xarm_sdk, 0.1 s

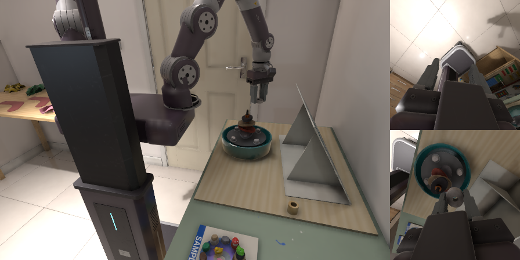R 297 -438 1036, 0 0 -100, 61 -79 0, 36. L 295 356 1006, 0 0 -100, 58 -82 0, 66. Base. Camera -603 -441 1367, 84 27 -47, 27 -96 -6
right.set_servo_cartesian([297.1, -438.2, 1036.1, -179.7, 0.0, 37.5])
right.set_gripper_position(330)
left.set_servo_cartesian([295.5, 355.9, 1006.0, 180.0, 0.1, 35.3])
left.set_gripper_position(594)
base.move(0.0, 0.0, 0.0)

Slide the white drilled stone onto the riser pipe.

right.set_servo_cartesian([294.0, -433.7, 1034.7, -179.7, 0.0, 37.5])
right.set_gripper_position(241)
left.set_servo_cartesian([295.6, 356.1, 1005.8, 180.0, 0.0, 35.3])
